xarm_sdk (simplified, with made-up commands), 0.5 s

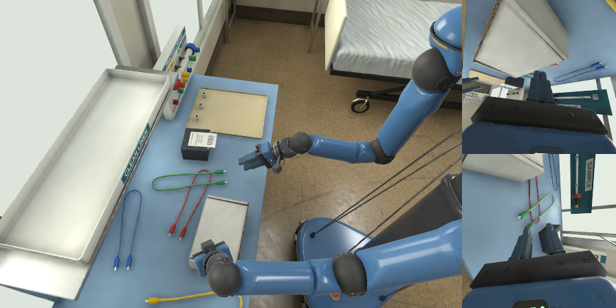R 570 -190 970, 85 5 -52, 52 -6 85, 30. L 694 133 999, 27 -55 -79, 90 43 1, 0. Base. Camera 622 399 1860, 0 -58 -81, -100 0 1
right.set_servo_cartesian([569.6, -189.8, 970.1, 121.5, -4.3, 90.9])
right.set_gripper_position(275)
left.set_servo_cartesian([694.1, 133.4, 998.7, 179.4, 37.5, 115.4])
left.set_gripper_position(3)
base.move(0.0, 0.0, 0.0)

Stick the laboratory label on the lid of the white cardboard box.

right.set_servo_cartesian([610.0, -306.8, 982.0, 109.4, -3.9, 96.8])
left.set_servo_cartesian([697.1, 128.6, 1000.8, 179.9, 33.8, 113.7])
left.set_gripper_position(47)
